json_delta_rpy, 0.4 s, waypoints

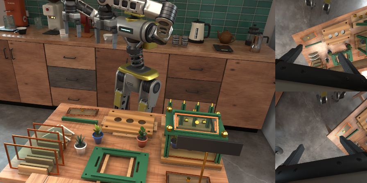R 341 -216 406, 0 0 -100, 0 100 0, 110. L 385 122 425, 0 0 -100, 0 100 0, 110. Base. Camera 1134 953 735, -69 -56 -46, -65 76 5

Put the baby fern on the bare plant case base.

{"right": {"position": {"x": -0.1, "y": 0.0, "z": 0.0}}, "left": {"position": {"x": -0.1, "y": 0.0, "z": 0.0}}, "base": {"forward": 96.0, "left": 0.0, "turn_left": -0.1}}
